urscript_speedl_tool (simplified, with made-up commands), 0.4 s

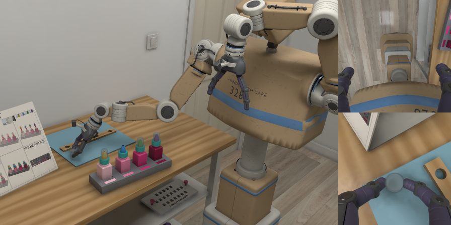R -351 934 1466, -52 84 -15, -27 0 96, 22, tips 0 -20 145, 0 19 146. L 226 504 1171, 0 100 0, -71 0 70, 126, tips 0 75 146, 0 -74 147. Base. Camera 973, 3 44 90, 100 -7 0

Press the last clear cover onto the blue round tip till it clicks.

right: speedl(in_tool([-0.021, -0.096, -0.129, 0.09, 0.00, -0.14]), a=5)
right: rq_move(240)
right: set_thumb([0.000, 0.000, 0.000])
right: set_index([0.000, 0.000, 0.000])
left: speedl(in_tool([0.000, 0.000, 0.000, 0.00, 0.00, 0.00]), a=5)
left: rq_move(0)
left: set_thumb([0.000, 0.000, 0.000])
left: set_index([0.000, 0.000, 0.000])
set_base([0.000, 0.000, 0.000])
